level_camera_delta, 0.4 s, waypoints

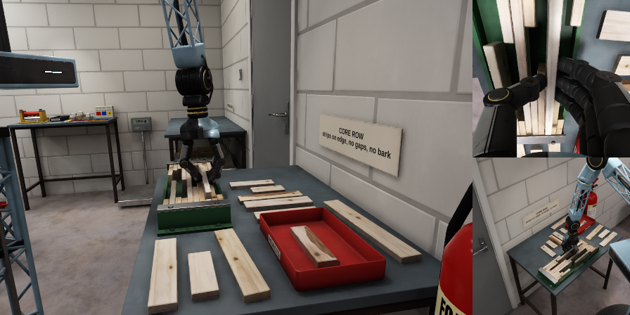R -103 259 899, 5 100 1, 98 -5 16, 11, tips 0 -18 175, 30 16 179, 0 16 178, -30 16 179. Camera 336, -1 22 97, 100 3 0

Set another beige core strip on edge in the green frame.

R500487500500500500504t500497500i500502499m500502499r500502499
